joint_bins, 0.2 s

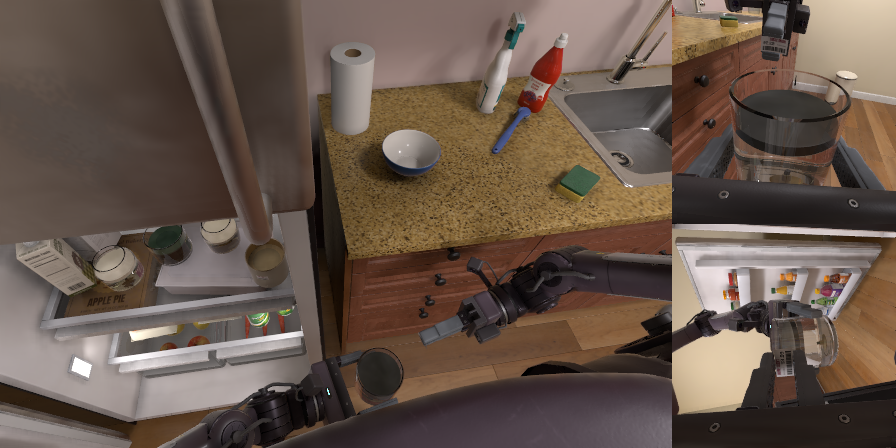R joints 5 77 -57 91 -34 62 90, 272 -254 245, 0 97 -24, 7 -24 -97, 17. L joints 20 27 -87 85 -6 20 18, 249 -157 178, 2 -98 -21, -100 -2 0, 82. Torso joints 895. Camera 123 -27 877, 56 -20 -80, -34 -94 0

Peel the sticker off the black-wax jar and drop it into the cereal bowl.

144 130 129 117 122 129 111 37 128 128 128 128 128 128 128 167 128
